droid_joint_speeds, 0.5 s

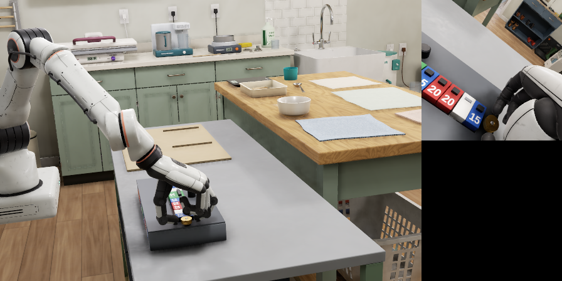R joints 58 35 84 28 56 -99, 521 -497 55, -1 0 -100, 100 0 -1, 20, tips 24 37 154, 24 96 156, 9 62 104, -14 57 92, -31 55 84. Torso joints 405. Base. Camera 334 -1684 605, 20 94 -27, 97 -23 -5

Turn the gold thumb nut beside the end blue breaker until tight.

[0.02, 0.21, -0.34, -0.23, 0.53, -0.51, 1.00, 0.003, 0.029, -0.010, 0.006, -0.030, -0.012, 0.000, -0.001, -0.011, 0.000, -0.001, -0.011, 0.001, 0.002, -0.010, 0.000, 0.000, 0.000, 0.000]
